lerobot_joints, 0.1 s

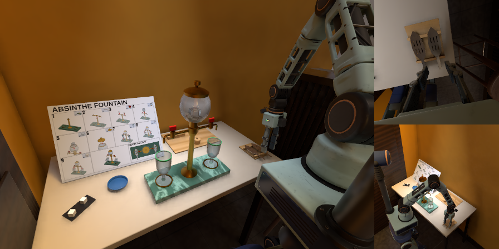R joints 25 41 3 117 -12 28 -26, 391 -169 67, -11 -3 -99, 24 -97 0, 53. Torso joints 391. Base. Camera -164 459 535, 84 -28 -46, -29 -96 6
{"j1.pos": 24.5, "j2.pos": 40.8, "j3.pos": 2.5, "j4.pos": 117.1, "j5.pos": -11.8, "j6.pos": 28.0, "j7.pos": -25.8, "grip.pos": 38, "t1.pos": 391.5, "forward.pos": 0.0, "left.pos": 0.0, "turn_left.pos": 0.0}

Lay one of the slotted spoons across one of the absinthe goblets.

{"j1.pos": 24.3, "j2.pos": 43.1, "j3.pos": 1.3, "j4.pos": 115.0, "j5.pos": -11.3, "j6.pos": 28.5, "j7.pos": -24.2, "grip.pos": 38, "t1.pos": 391.5, "forward.pos": 0.0, "left.pos": 0.0, "turn_left.pos": 0.0}
